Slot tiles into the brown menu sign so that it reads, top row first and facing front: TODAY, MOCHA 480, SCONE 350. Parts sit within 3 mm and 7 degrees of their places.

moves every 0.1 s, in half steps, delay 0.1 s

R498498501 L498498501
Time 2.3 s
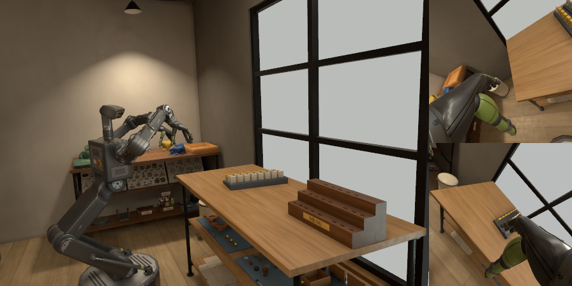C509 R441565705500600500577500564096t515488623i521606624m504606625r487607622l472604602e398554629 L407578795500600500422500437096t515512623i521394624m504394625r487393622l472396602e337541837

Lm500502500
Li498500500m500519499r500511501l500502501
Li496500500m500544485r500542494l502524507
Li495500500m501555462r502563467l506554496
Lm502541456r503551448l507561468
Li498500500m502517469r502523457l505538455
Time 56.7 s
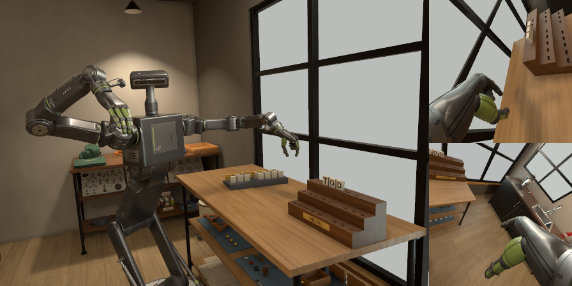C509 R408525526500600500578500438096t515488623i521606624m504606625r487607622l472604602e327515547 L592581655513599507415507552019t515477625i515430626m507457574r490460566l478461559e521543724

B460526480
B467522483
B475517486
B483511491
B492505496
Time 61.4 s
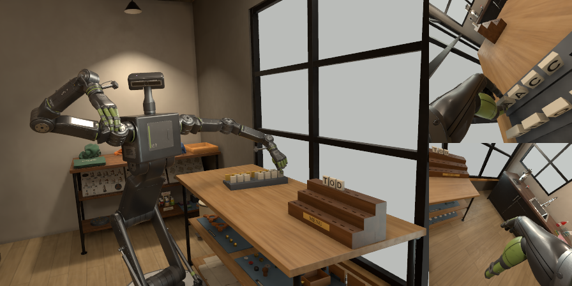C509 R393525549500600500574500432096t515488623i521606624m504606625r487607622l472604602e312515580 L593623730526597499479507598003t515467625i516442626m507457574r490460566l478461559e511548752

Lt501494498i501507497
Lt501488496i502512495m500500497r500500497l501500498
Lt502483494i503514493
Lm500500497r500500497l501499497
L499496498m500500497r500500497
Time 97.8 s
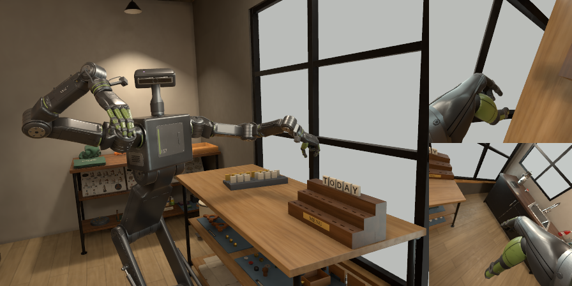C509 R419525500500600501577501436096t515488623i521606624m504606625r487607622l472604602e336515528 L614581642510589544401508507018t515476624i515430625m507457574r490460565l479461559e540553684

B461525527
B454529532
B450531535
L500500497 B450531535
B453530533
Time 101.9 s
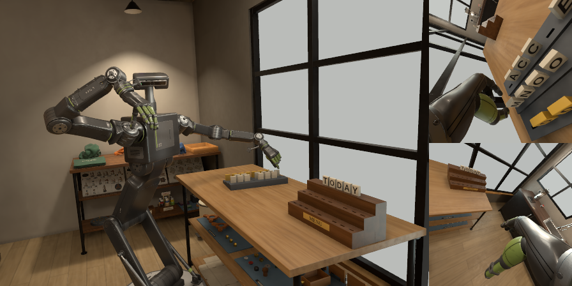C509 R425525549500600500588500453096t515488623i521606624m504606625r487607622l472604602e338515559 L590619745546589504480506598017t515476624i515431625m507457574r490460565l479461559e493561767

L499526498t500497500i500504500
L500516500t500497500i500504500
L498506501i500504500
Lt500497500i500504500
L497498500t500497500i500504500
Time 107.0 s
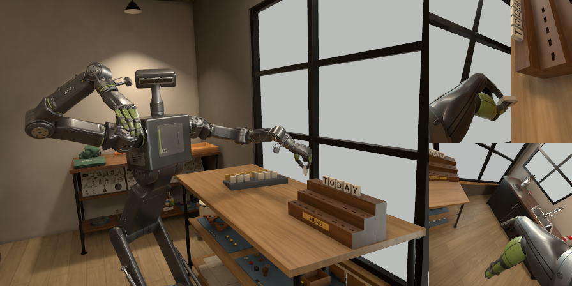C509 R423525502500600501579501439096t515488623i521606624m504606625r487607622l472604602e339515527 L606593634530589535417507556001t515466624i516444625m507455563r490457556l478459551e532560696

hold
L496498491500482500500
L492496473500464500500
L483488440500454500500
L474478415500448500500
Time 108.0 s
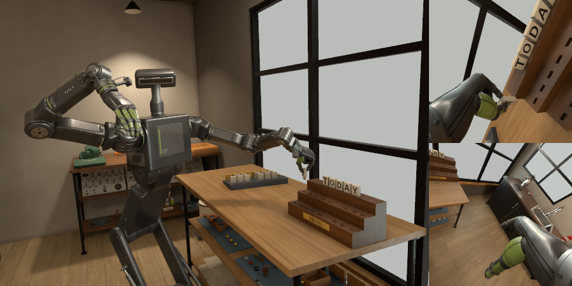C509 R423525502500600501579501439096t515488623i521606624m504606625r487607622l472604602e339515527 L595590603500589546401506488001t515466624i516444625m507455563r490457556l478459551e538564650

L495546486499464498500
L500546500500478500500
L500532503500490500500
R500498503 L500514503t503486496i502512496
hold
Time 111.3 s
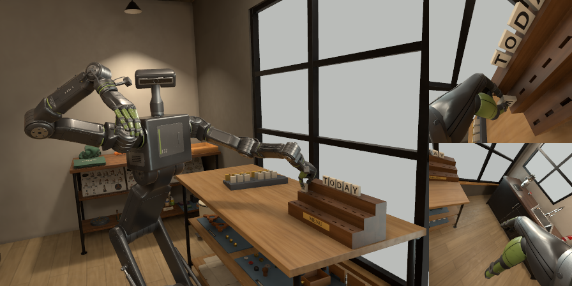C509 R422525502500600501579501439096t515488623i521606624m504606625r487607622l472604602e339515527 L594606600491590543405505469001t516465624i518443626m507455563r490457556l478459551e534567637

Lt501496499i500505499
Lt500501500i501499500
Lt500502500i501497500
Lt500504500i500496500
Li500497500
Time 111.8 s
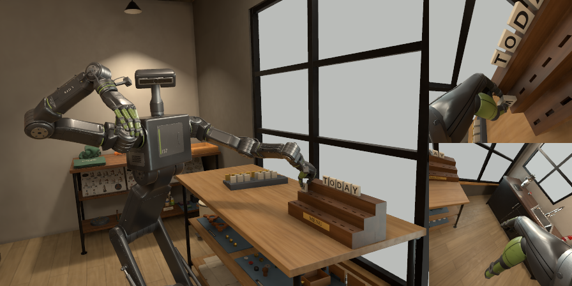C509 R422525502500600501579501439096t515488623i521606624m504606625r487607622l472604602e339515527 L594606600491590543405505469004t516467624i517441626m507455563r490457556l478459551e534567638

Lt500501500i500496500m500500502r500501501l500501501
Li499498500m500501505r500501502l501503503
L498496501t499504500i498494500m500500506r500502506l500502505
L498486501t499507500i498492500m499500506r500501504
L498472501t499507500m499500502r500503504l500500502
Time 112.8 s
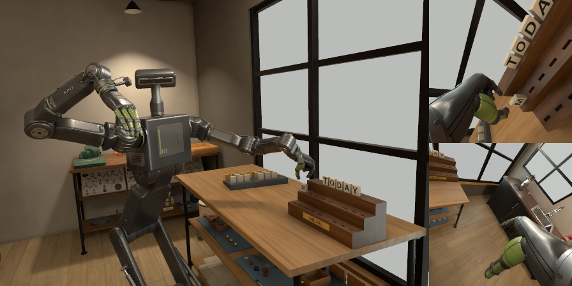C509 R422525502500600501579501439096t515488623i521606624m504606625r487607622l472604602e339515527 L593597603497591542402506480019t515477624i515429626m506456572r490460565l478460558e536566644

L486500571496534501500
L481502594496538501500l500501501
L477502612496538501500
L475504626494540502500e466472678
L474504635494540502500
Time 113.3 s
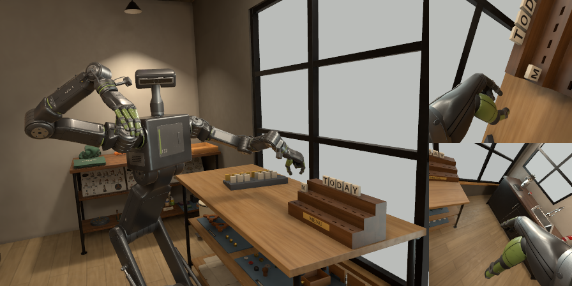C509 R423525502500600501579501439096t515488623i521606624m504606625r487607622l472604602e339515527 L589598626511592537401506514019t515477624i515429626m506456574r490460566l478461559e535570678

L474504632494536502500
L476504618495532504500
L478504611497530502500
L478504614496532501500
L476506618494532502500e419330546
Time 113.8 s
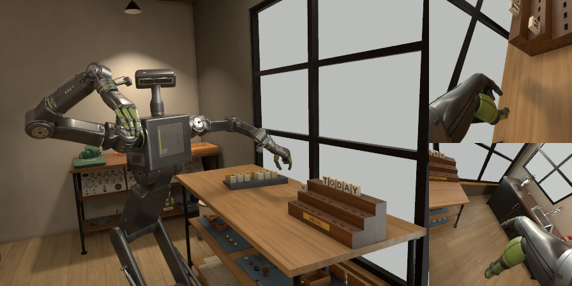C509 R423525503500600500579500439096t515488623i521606624m504606625r487607622l472604602e339515526 L583600660522593529411506546019t515477624i515429626m506456574r490460566l478461559e517543721

L476506625494532505500e422366523
L477508632494534505500e435392504
L476510638495536504500
L476512641494538502500
L477512640494540502500
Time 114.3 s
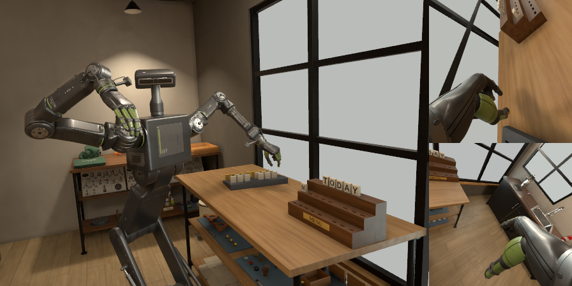C509 R422525503500600500579500439096t515488623i521606624m504606625r487607622l472604602e339515526 L577603695527595517431506572019t515477624i515429626m506456574r490460566l478461559e500507725

L475516634496540505500
L476520625496538505500
L478524611496536505500
L483526590498534504500
L487526570500530503500
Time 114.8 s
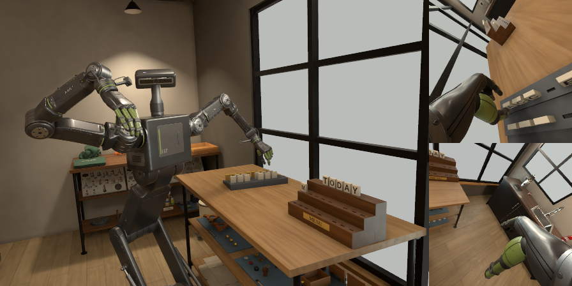C509 R422525503500600500579500439096t515488623i521606624m504606625r487607622l472604602e339515526 L571609730527596504461507592019t515477624i515429626m506456574r490460566l478461559e506510723

L492526549500526503500
L494526529500520503500
L498528517501510502500
L499522508
hold
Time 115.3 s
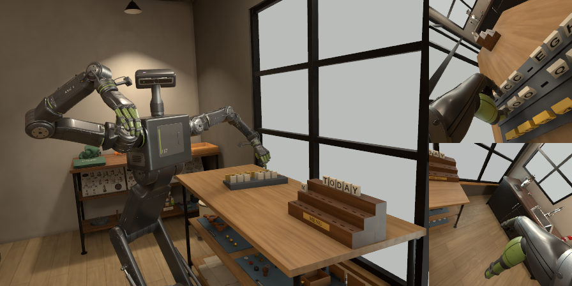C509 R423525503500600500579500439096t515488623i521606624m504606625r487607622l472604602e339515526 L569617741525597498478507597019t515477624i515429626m506456574r490460566l478461559e511528725

hold
hold
L500498497
hold
L501498494
L501498494
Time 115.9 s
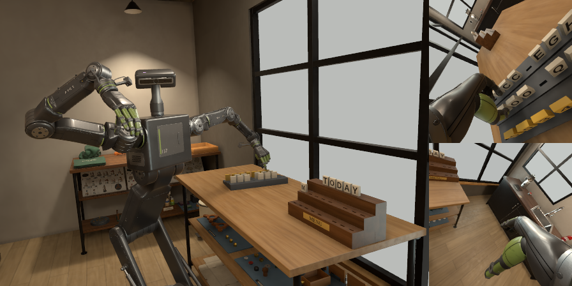C509 R422525503500600500579500439096t515488623i521606624m504606625r487607622l472604602e339515526 L569617741525597499478507597019t515477624i515429626m506456574r490460566l478461559e511529725

hold
hold
L497514492500502500500t500496500i500507499
L494530489
L497534492t500496500i500506500
L499528498501500502500t500496500i500504500
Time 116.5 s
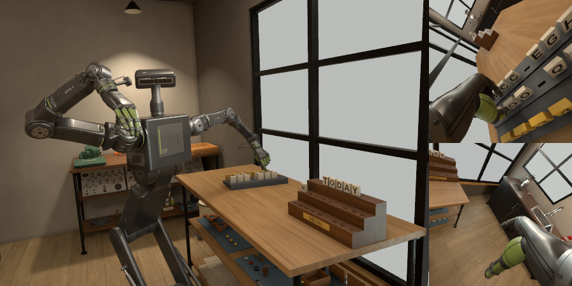C509 R422525503500600500579500439096t515488623i521606624m504606625r487607622l472604602e339515526 L568621739525597498479507597014t515474624i515434625m506456574r490460566l478461559e511531725

L500516500i500504500
L500506497t500497500i501505500
Lt500496500i501505500
Li501505500
Lt500496500i500505500
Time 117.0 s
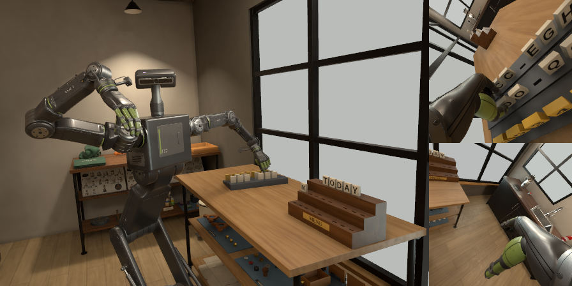C509 R422525503500600500579500439096t515488623i521606624m504606625r487607622l472604602e339515526 L568626739525597499479507598006t515469624i516441626m506456574r490460566l478461559e512535725

Lt500496500i500505500
Lt500497499i500503499
Lt501492497i502508496m500501498r500500498l501499498
L499496498t501486495i502513494m500500497r500500497
L499482498m500500497l501499497
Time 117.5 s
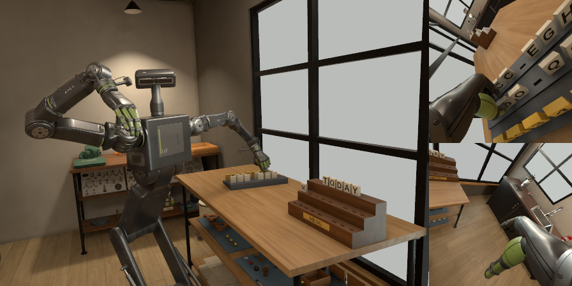C509 R422525503500600500579500439096t515488623i521606624m504606625r487607622l472604602e339515526 L568625739525597499479507598002t515467624i516444625m506456573r490460565l479461559e512534725

L499464498502498499500m500500497r500500497
L500442493499492498500m500500497r500500497l500500498
L502428486499486498500m500500497l500500498
L504436475500480500500m500500497r500500497l500500498
L507450462500476500500
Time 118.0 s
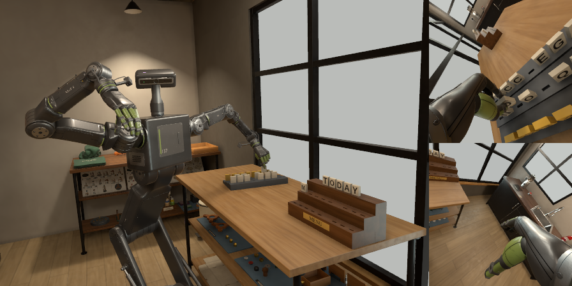C509 R423525503500600500579500439096t515488623i521606624m504606625r487607622l472604602e339515526 L568614738526597500473507596001t515466624i516444625m506456568r490460561l479460555e509522725

L509460446498474501500m500500497r500499497l500499498
L514464429498472501500
L519466408500470500500
L522466389500468500500m500499497r500499499l500499498
L526468371500466500500
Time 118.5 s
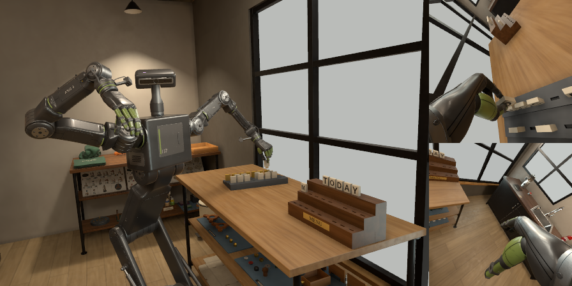C509 R422525503500600500579500439096t515488623i521606624m504606625r487607622l472604602e339515526 L572603722524597507449507586001t515466624i516444625m507456565r490459557l478459553e504503721

L528472357500464500500
L530476347500462500500r499499499
L532478346500462500500
L528482361500466500500
L526486378502470499500
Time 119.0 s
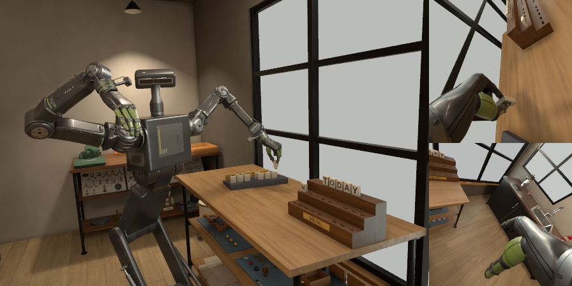C509 R422525503500600500579500439096t515488623i521606624m504606625r487607622l472604602e339515526 L579596682520597514423506563002t515466624i516444625m507455562r490458556l478458551e504499718

L524488395500474497500e551598512
L516490425499482498500e540600513
L511492452499488498500e527600510
L510494467500490497500e517626512
L509496468502490499500e518664497
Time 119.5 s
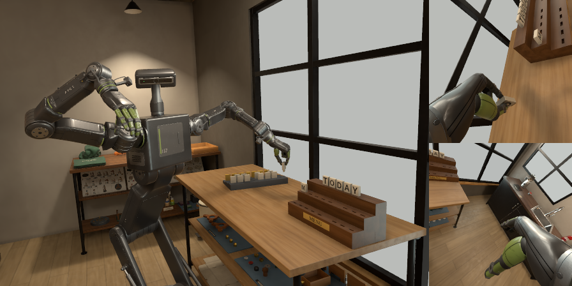C509 R423525502500600500579500439096t515488623i521606624m504606625r487607622l472604602e339515526 L584593657517597518411507546002t515466624i516444625m507455562r490458556l478458551e515524721

L507496462500490500500e519656476
L504498459500492500500
L507498460502492499500
L509496458502490499500
L512496436500484500500
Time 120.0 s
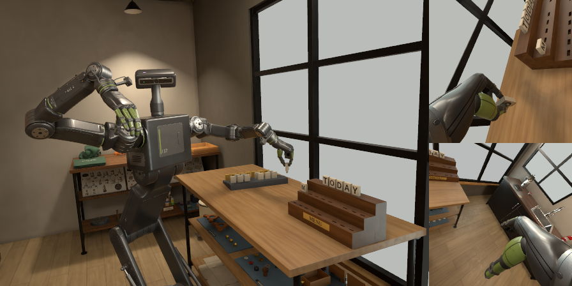C509 R423525503500600500579500439096t515488623i521606624m504606625r487607622l472604602e339515526 L586592647515597520407507537002t515466624i516444625m507455562r490458556l478458551e520559714

L521494402500476500500
L526492375500470500500
L528490364502466499500
L526492368502464499500
L522494383500464497500
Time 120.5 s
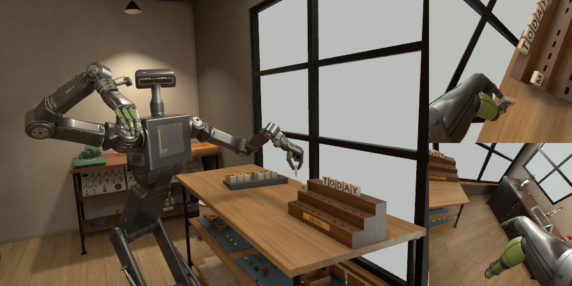C509 R423525502500600500579500439096t515488623i521606624m504606625r487607622l472604602e339515526 L592591620509597522401506514002t515466624i516444625m507455562r490458556l478458551e533574677

L520496403500466497500
L516500425500468497500
L514504445499470498500
L511508462499472498500
L508514477499474498500
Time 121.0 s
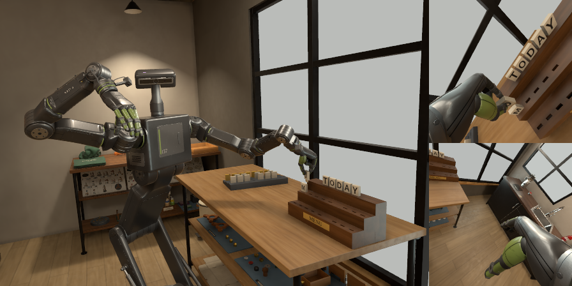C509 R422525502500600500579501439096t515488623i521606624m504606625r487607622l472604602e339515526 L596591594502597525402506482002t515466624i516444625m507455562r490458556l478458551e535568642

L503534488499478498500
L504548495499482498500
L503544500499490498500
L500528503499496498500
L498514504
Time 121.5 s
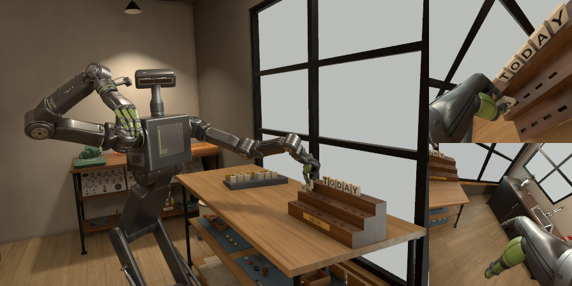C509 R423525502500600501579501439096t515488623i521606624m504606625r487607622l472604602e339515526 L597600589498597524407507464002t515466624i516444625m507455562r490458556l478458551e531567632

L500504503500500500500
hold
Lt503487496r500499500
hold
hold
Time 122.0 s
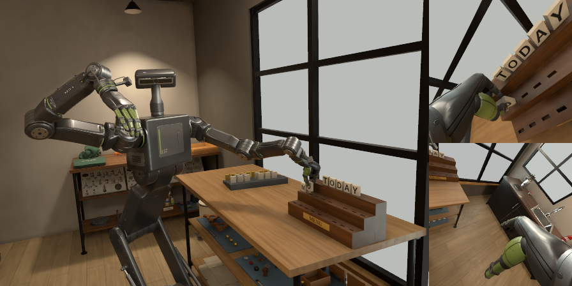C509 R422525502500600501579501439096t515488623i521606624m504606625r487607622l472604602e339515526 L597602590498597525407507464002t515466624i516444625m507455562r490458556l478458551e531568631

L498498507
hold
L499498506
hold
hold
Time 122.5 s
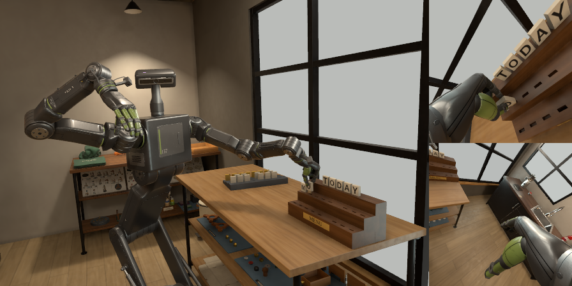C509 R422525502500600501579501439096t515488623i521606624m504606625r487607622l472604602e339515526 L597602590498597524407507464002t516466624i516445625m507455562r490457556l478458551e531568632

hold
L502498506497496502500
L504500509496494505500
L503504508
L501508504498498501500
L500510503
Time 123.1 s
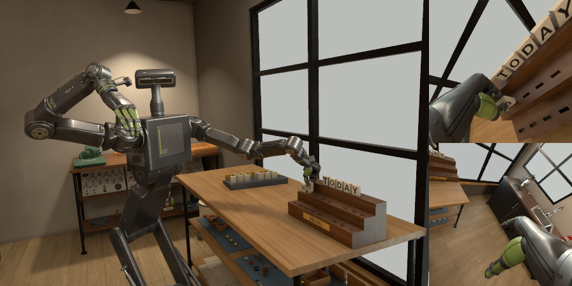C509 R423525502500600501579501439096t515488623i521606624m504606625r487607622l472604602e339515526 L598603591495597523408504461002t516466624i516445625m507455562r490457556l478458551e531567632

L500510503
L500510503
L500510503
L497508502t501486496
hold
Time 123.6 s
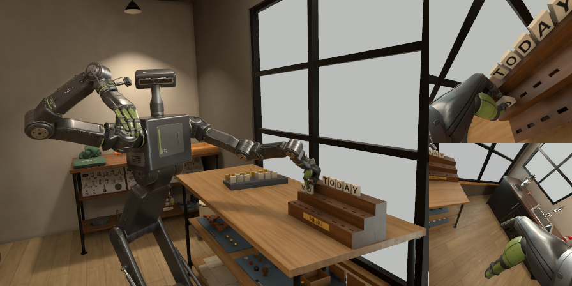C509 R422525502500600501579501439096t515488623i521606624m504606625r487607622l472604602e339515526 L598606591494597523408504461002t516466624i516445625m507455562r490457556l478458551e531568631

L500498503
hold
hold
L500500503500502500500t500492498i501507498
Lt500499500i500501500
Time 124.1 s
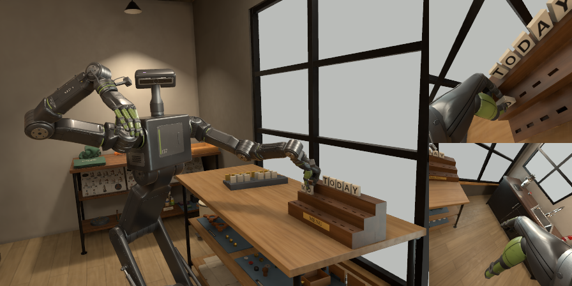C509 R422525502500600501579501439096t515488623i521606624m504606625r487607622l472604602e339515526 L598606591494597523408504461002t515466624i516444625m507455562r490457556l478458551e531568631

L501498504498502501500t500502500i500498500
Lt500503500i499497500
L498500504500500500500i500498500
hold
Li500497500m500501504r500502503l500501503
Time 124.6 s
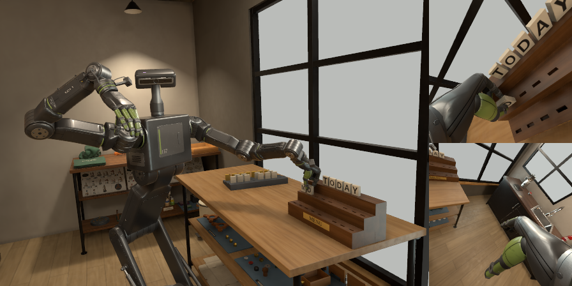C509 R423525502500600501579501439096t515488623i521606624m504606625r487607622l472604602e339515526 L598607591494597522408503462006t515469624i516441625m507455562r490457556l478458551e531569632

L500496503t500504500i499493500r500503504
L498486501t500507500i499489500m500501508r500502507l501502506
L498472501m500500505l500501503
L496460505499504498500t500504500m500499504r500500504l500500503
L496456511499510498500m500500502l500500502
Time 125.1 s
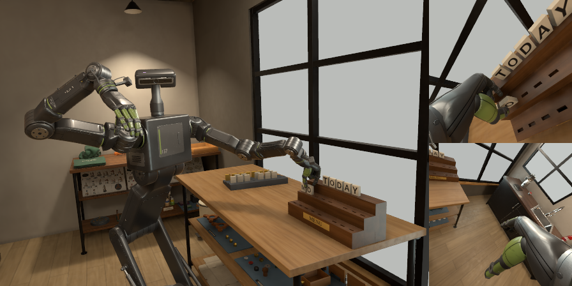C509 R423525502500600501579501439096t515488623i521606624m504606625r487607622l472604602e339515526 L597603591495597522407504462017t515475624i515431625m507456570r490460563l478460556e531568632

L497472522497520500500m500500502r500500502
L497488532497526500500
L492498549497532500500m499500502l501500501
L486498565494536499500
L482500589494538499500
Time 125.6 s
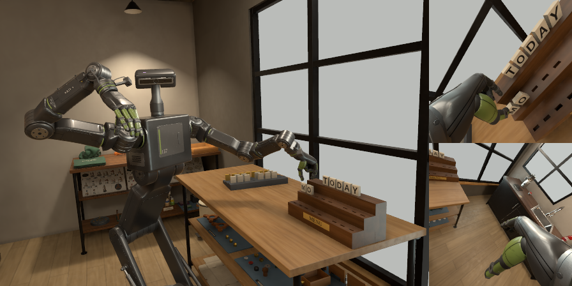C509 R423525502500600501579501439096t515488623i521606624m504606625r487607622l472604602e339515526 L596598599501598520401505485019t515476624i515429625m506456573r490460566l478460559e534573646

L477502610493540500500l500501501
L473504628494542502500m500500501e472506673
L472504636494544502500e458480684
L476504621494538502500
L479502598494530502500
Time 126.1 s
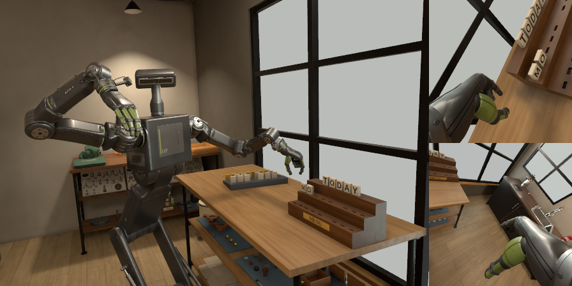C509 R423525503500600501579500439096t515488623i521606624m504606625r487607622l472604602e339516526 L590599631509599513403505524019t515477624i515429625m506456574r490460566l478461560e528577690

L483504588497526502500
L484502579497522502500e457406602
L487500560497518502500e465408576
L490500543497514502500e474444542
L491502534498512501500e470492527
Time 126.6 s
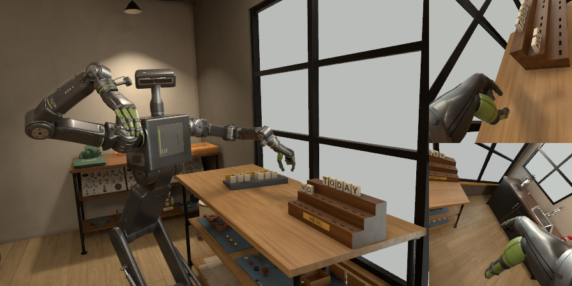C509 R422525503500600500579500439096t515488623i521606624m504606625r487607622l472604602e339516526 L586599651510599508411506545019t515477624i515429625m506456574r490460566l478461560e516557719

L492504536498512501500e464530519
L493504540498512501500e461550512
L492502543498512501500e464554505
L493502540498512501500e466542505
L487504560498518501500e457538510
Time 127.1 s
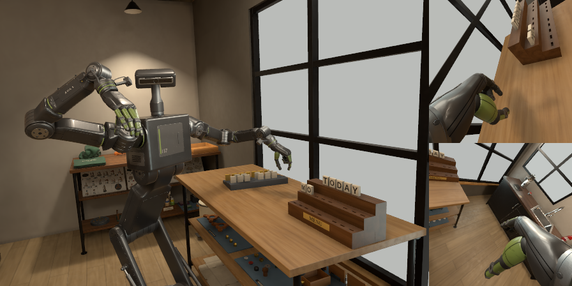C509 R423525503500600500579500439096t515488623i521606624m504606625r487607622l472604602e339516526 L584600662510599505416506555019t515477624i515429625m506456574r490460566l478461560e506564724

L480508600497530502500e436542515
L474514632497540502500e435538514
L472516646497544502500e452524509
L474516645496544505500
L477518632496542505500
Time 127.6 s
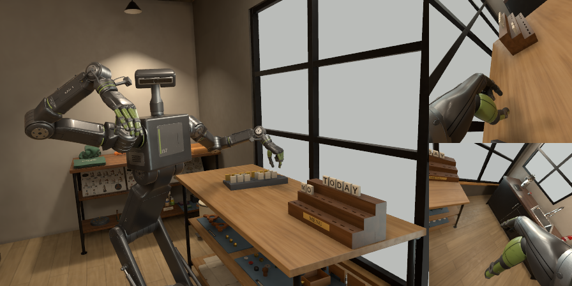C509 R422525503500600500579500439096t515488623i521606624m504606625r487607622l472604602e339516526 L578604694509600498438507578019t515477624i515429625m506456574r490460566l478461560e491574728

L481520614498540504500
L484522592499538506500
L487522572499534506500
L492522553501528504500
L495524536502522503500
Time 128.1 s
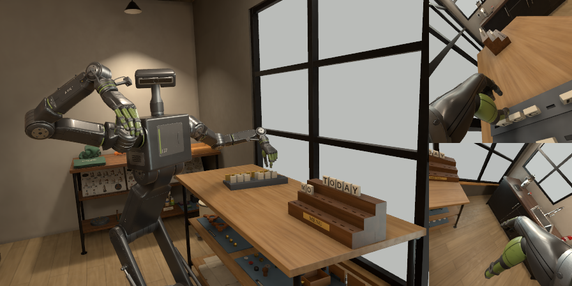C509 R422525503500600500579500439096t515488623i521606624m504606625r487607622l472604602e339516526 L573610721504600493468508594019t515477624i515429625m506456574r490460566l478461560e496569728

L496526521502514503500
L497524512501506502500
L498512504
hold
hold
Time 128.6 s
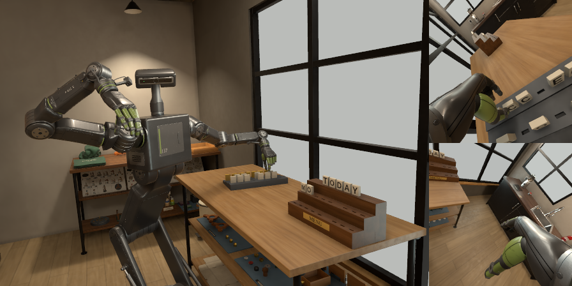C509 R423525503500600500579500439096t515488623i521606624m504606625r487607622l472604602e339516526 L572616725502600493477508597019t515477624i515429625m506456574r490460566l478461560e501567726

hold
hold
hold
L501498494
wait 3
L500512500t500495500i500505500
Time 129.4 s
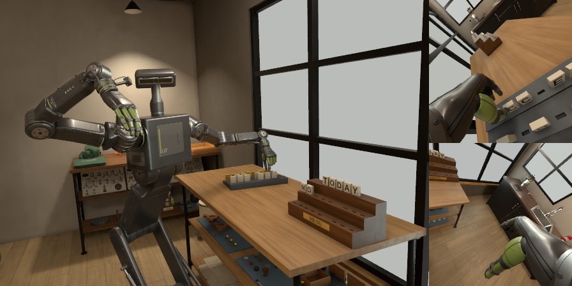C509 R422525503500600500579500439096t515488623i521606624m504606625r487607622l472604602e339516526 L572616725502600493477507597019t515477624i515429625m506456574r490460566l478461560e501567726

L498526501502500499500
L498530501i500505500
L500526500t500496500i500505500
L500516500t500496500i500505500
Li500505500
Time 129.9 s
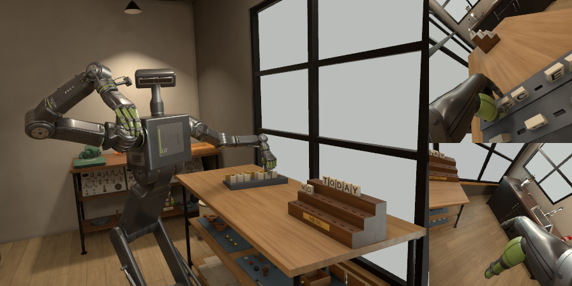C509 R422525503500600500579500439096t515488623i521606624m504606625r487607622l472604602e339516526 L572623725502600494477507597010t515471624i515436626m506456574r490460566l478461560e502569725

L500500497t500496500i500506500
Lt500496500i501506500
Lt500496500i501506500
Lt500500499i500502500
Lt501495498i501507497m500500499l501500499
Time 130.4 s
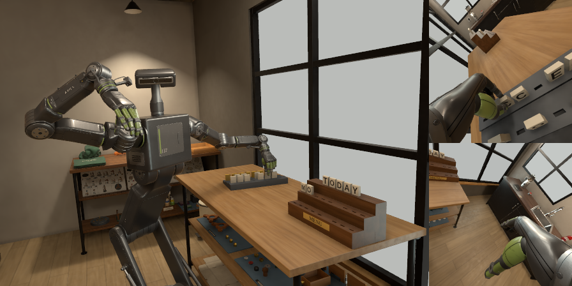C509 R422525503500600500579500439096t515488623i521606624m504606625r487607622l472604602e339516526 L572623725502600494477507597002t515467625i516442626m506456574r490460566l478461560e502569725

Lt501489496i502511495m500500497r500500497l501500497
Lt501485495i502513494
Li502512496m500500497r500500497l501500497
Li502512496m500500497r500500497l501499497e503516490
Lm500500497e507528482
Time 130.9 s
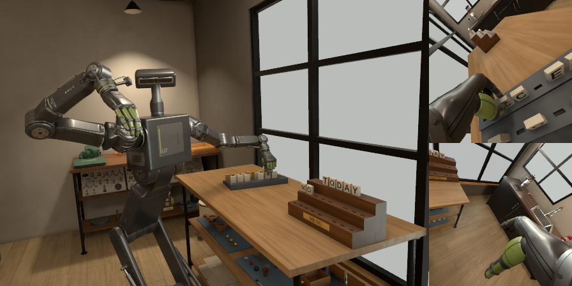C509 R422525503500600500579500439096t515488623i521606624m504606625r487607622l472604602e339516526 L572623725502600494477507597001t515466624i516444625m506456571r490460563l479461556e502569725

Lt502487496m500500497r500500497l500500498e508524484
L499486498m500500497r500499497l500500498
L499472498501500502500e500500500
L499450496501496502500m500500497r500499498l500499498e494498505
L500432490500488500500
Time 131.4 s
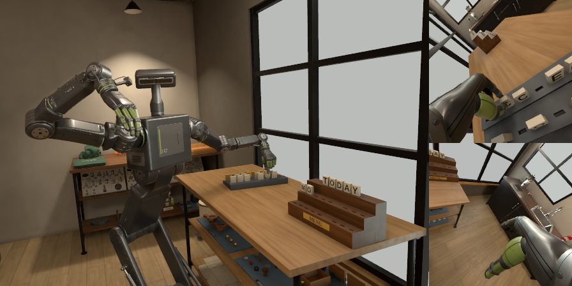C509 R423525503500600500579500439096t515488623i521606624m504606625r487607622l472604602e339516526 L572619725502600494476506597001t515466624i516444625m506456567r490459558l479460553e503573722

L503434480500482500500m500500497r500499498l500499499
L504448469500478500500
L508460454500476500500
L513466438500472500500m500500499r499499499l500499499
L517470420500470500500
